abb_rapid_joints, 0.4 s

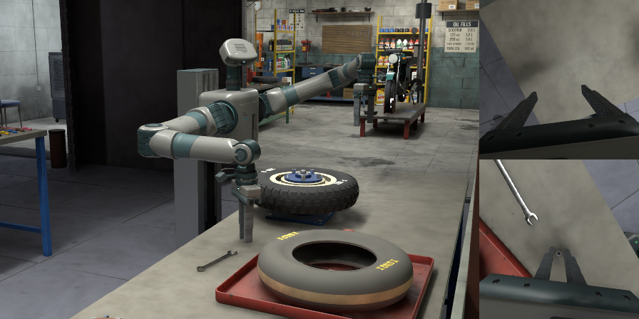R joints 117 94 -118 93 -92 89 -45, 417 -703 778, 0 0 -100, -71 71 0, 26. L joints 113 46 -89 104 -69 103 -134, 554 258 1015, 0 -1 -100, -24 -97 1, 114. Torso joints 544. Base. Camera 1076 -2226 1354, -40 89 -20, 91 41 0
T_ROB_R: MoveAbsJ [117.3,93.8,-118.2,93.2,-91.8,89.0,-45.2], vmax, fine, tool0;
T_ROB_R: g_MoveTo 26.3;
T_ROB_L: MoveAbsJ [113.3,46.5,-88.6,104.0,-69.4,103.0,-133.9], vmax, fine, tool0;
T_ROB_L: g_MoveTo 113.8;
Set_torso [543.6];
Set_base [0.0,0.0,0.0];

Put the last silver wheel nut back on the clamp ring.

T_ROB_R: MoveAbsJ [117.0,93.8,-118.3,93.3,-91.7,88.5,-45.4], vmax, fine, tool0;
Set_base [0.0,-0.1,0.0];
